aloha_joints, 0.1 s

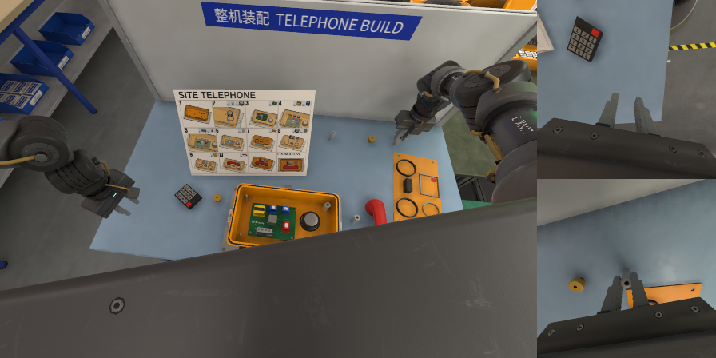R joints 70 38 -130 30 -43 31 -61, 550 -592 843, 1 0 -100, -28 -96 0, 17. L joints 88 49 -124 116 -58 -16 30, 402 341 932, 0 0 -100, -83 55 0, 28. Torso joints 884. Base. Camera 112 -11 1559, 44 -8 -90, -17 -99 0
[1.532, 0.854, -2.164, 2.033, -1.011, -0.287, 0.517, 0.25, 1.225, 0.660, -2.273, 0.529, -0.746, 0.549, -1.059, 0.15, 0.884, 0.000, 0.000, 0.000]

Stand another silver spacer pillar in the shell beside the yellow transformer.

[1.532, 0.855, -2.164, 2.035, -1.011, -0.288, 0.518, 0.25, 1.275, 0.703, -2.247, 0.627, -0.783, 0.487, -1.066, 0.07, 0.884, 0.000, 0.000, 0.000]
